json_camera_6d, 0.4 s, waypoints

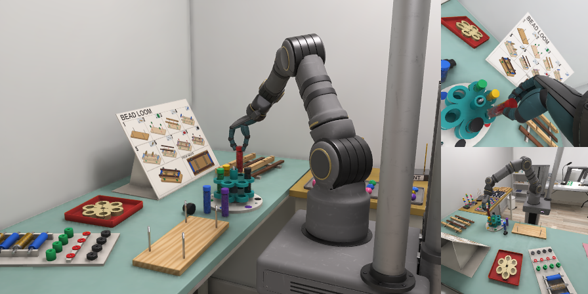R 61 2 1395, 0 97 24, -82 -13 56, 17, tips 13 24 104, 17 54 105, 4 54 105. Base. Camera 501, -1 -97 -23
{"arm": {"position": [0.061, 0.002, 1.395], "rotation": [-0.573, 0.198, -0.796, -0.820, -0.133, 0.557], "gripper": 0.017, "thumb": [0.013, 0.024, 0.104], "index": [0.017, 0.054, 0.105], "middle": [0.004, 0.054, 0.105]}, "base": [0.000, 0.000, 0.000]}

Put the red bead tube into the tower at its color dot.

{"arm": {"position": [0.061, 0.010, 1.397], "rotation": [-0.573, 0.195, -0.796, -0.820, -0.133, 0.557], "gripper": 0.002, "thumb": [0.014, 0.037, 0.101], "index": [0.017, 0.045, 0.102], "middle": [0.004, 0.051, 0.103]}, "base": [0.000, 0.000, 0.000]}
